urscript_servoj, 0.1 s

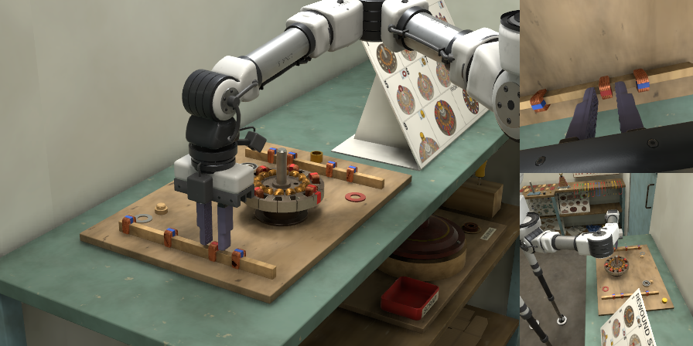R joints 32 99 -98 115 -85 79 -7, 644 189 53, 0 0 -100, -100 0 0, 22. Torso joints 608. Base. Camera -21 1125 656, 49 -78 -40, -85 -53 0
servoj([0.5532, 1.7290, -1.7051, 2.0092, -1.4846, 1.3830, -0.1309])
rq_move(204)
set_torso([0.608])
set_base([0.000, 0.000, 0.0000])

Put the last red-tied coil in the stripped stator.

rq_move(255)
